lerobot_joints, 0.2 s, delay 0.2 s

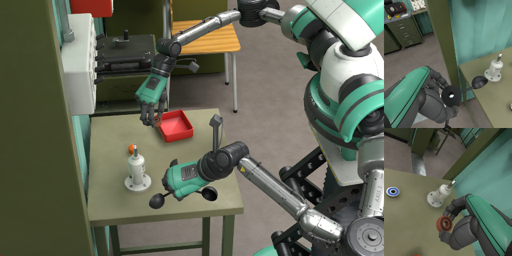R joints 77 66 -78 100 94 -51 -22, 517 -231 144, 0 -1 -100, 64 77 -1, 28, tips 15 25 124, 24 69 125, 5 67 124, -10 43 56, -22 42 50. L joints 54 64 -49 123 60 -62 63, 482 140 209, -2 -42 -91, -100 1 1, 25, tips 15 -19 124, 15 -75 125, 6 -45 62, -11 -44 55, -22 -42 51. Torso joints 285. Base. Camera 588 1137 1176, -10 -78 -62, -99 14 0
{"right_j1.pos": 76.5, "right_j2.pos": 66.1, "right_j3.pos": -78.5, "right_j4.pos": 100.2, "right_j5.pos": 94.5, "right_j6.pos": -51.3, "right_j7.pos": -21.6, "right_grip.pos": 29, "right_thumb_x.pos": 14.6, "right_thumb_y.pos": 25.3, "right_thumb_z.pos": 123.9, "right_index_x.pos": 23.7, "right_index_y.pos": 68.9, "right_index_z.pos": 124.9, "right_middle_x.pos": 5.5, "right_middle_y.pos": 67.4, "right_middle_z.pos": 124.5, "right_ring_x.pos": -10.1, "right_ring_y.pos": 43.2, "right_ring_z.pos": 55.7, "right_little_x.pos": -22.0, "right_little_y.pos": 41.8, "right_little_z.pos": 50.4, "left_j1.pos": 53.8, "left_j2.pos": 63.9, "left_j3.pos": -49.2, "left_j4.pos": 123.5, "left_j5.pos": 60.5, "left_j6.pos": -61.7, "left_j7.pos": 62.7, "left_grip.pos": 26, "left_thumb_x.pos": 15.2, "left_thumb_y.pos": -19.5, "left_thumb_z.pos": 124.4, "left_index_x.pos": 14.6, "left_index_y.pos": -74.9, "left_index_z.pos": 125.4, "left_middle_x.pos": 6.1, "left_middle_y.pos": -44.8, "left_middle_z.pos": 62.3, "left_ring_x.pos": -10.6, "left_ring_y.pos": -43.5, "left_ring_z.pos": 55.5, "left_little_x.pos": -22.4, "left_little_y.pos": -41.6, "left_little_z.pos": 50.8, "t1.pos": 284.8, "forward.pos": 0.0, "left.pos": 0.0, "turn_left.pos": 0.0}

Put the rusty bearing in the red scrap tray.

{"right_j1.pos": 68.6, "right_j2.pos": 74.6, "right_j3.pos": -75.0, "right_j4.pos": 95.0, "right_j5.pos": 113.4, "right_j6.pos": -57.3, "right_j7.pos": -58.0, "right_grip.pos": 14, "right_thumb_x.pos": 18.2, "right_thumb_y.pos": 58.2, "right_thumb_z.pos": 111.4, "right_index_x.pos": 21.8, "right_index_y.pos": 51.7, "right_index_z.pos": 119.3, "right_middle_x.pos": 5.5, "right_middle_y.pos": 52.4, "right_middle_z.pos": 118.5, "right_ring_x.pos": -10.0, "right_ring_y.pos": 42.8, "right_ring_z.pos": 55.7, "right_little_x.pos": -21.3, "right_little_y.pos": 41.0, "right_little_z.pos": 51.0, "left_j1.pos": 53.7, "left_j2.pos": 63.9, "left_j3.pos": -49.2, "left_j4.pos": 123.4, "left_j5.pos": 60.4, "left_j6.pos": -61.7, "left_j7.pos": 62.7, "left_grip.pos": 11, "left_thumb_x.pos": 16.2, "left_thumb_y.pos": -34.0, "left_thumb_z.pos": 121.3, "left_index_x.pos": 16.1, "left_index_y.pos": -60.0, "left_index_z.pos": 122.6, "left_middle_x.pos": 6.1, "left_middle_y.pos": -44.8, "left_middle_z.pos": 62.4, "left_ring_x.pos": -10.8, "left_ring_y.pos": -43.7, "left_ring_z.pos": 55.2, "left_little_x.pos": -21.5, "left_little_y.pos": -42.0, "left_little_z.pos": 50.9, "t1.pos": 285.1, "forward.pos": 0.1, "left.pos": 0.0, "turn_left.pos": 0.0}
